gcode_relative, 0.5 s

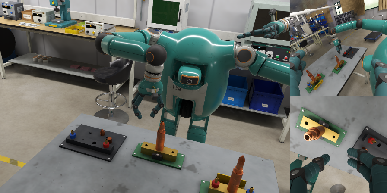R 497 -97 181, 2 -8 -100, 51 -86 8, 34, tips 0 -26 146, 12 25 147, -12 25 147. L 132 240 450, 67 -72 -19, -73 -59 -34, 126, tips 0 75 145, 12 -74 147, -12 -74 147. Base. Camera 1267 120 681, -85 -25 -47, -31 95 6

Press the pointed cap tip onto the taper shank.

T1 G91 G1 X-13.0 Y-105.9 Z-39.5 A0.6 B-0.6 C-6.5 S34.2
